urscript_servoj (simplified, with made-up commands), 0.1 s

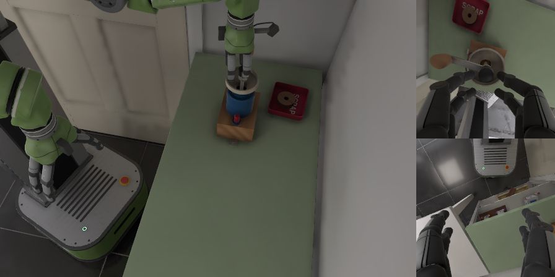R joints -17 -43 81 80 105 165 32, 373 -108 236, 0 0 -100, 0 100 0, 126, tips 18 -74 147, 18 74 147, -18 74 147, -18 -74 147. L joints 17 0 73 35 127 138 -125, 535 333 233, 0 0 -100, 56 -83 0, 38, tips 18 27 147, 18 -27 146, -18 -26 146, -18 26 146. Torso joints 771. Base. Camera 824 -255 918, -29 45 -84, 85 53 0
right: servoj([-0.2955, -0.7447, 1.4136, 1.4004, 1.8276, 2.8802, 0.5525])
right: rq_move(0)
right: set_thumb([0.018, -0.074, 0.147])
right: set_index([0.018, 0.074, 0.147])
right: set_middle([-0.018, 0.074, 0.147])
right: set_ring([-0.018, -0.074, 0.147])
left: servoj([0.2891, -0.0025, 1.2813, 0.6104, 2.2237, 2.4088, -2.1783])
left: rq_move(178)
left: set_thumb([0.018, 0.027, 0.147])
left: set_index([0.018, -0.027, 0.146])
left: set_middle([-0.018, -0.026, 0.146])
left: set_ring([-0.018, 0.026, 0.146])
set_torso([0.771])
set_base([0.000, 0.000, 0.0000])

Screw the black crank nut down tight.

left: servoj([0.2887, 0.0059, 1.3268, 0.5791, 2.1904, 2.4539, -2.2110])
left: rq_move(167)
left: set_thumb([0.018, 0.031, 0.147])
left: set_index([0.018, -0.032, 0.146])
left: set_middle([-0.018, -0.032, 0.146])
left: set_ring([-0.018, 0.032, 0.146])
set_base([0.000, 0.000, 0.0001])
